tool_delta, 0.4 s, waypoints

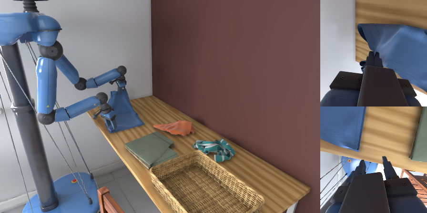R -328 702 1312, 15 97 21, 81 0 -59, 51. L -342 613 1749, -20 91 37, 46 42 -78, 6. Base. Camera 805, 0 39 92, 100 0 0

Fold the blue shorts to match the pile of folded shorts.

R500499500 L500500500500500500501 B500476500
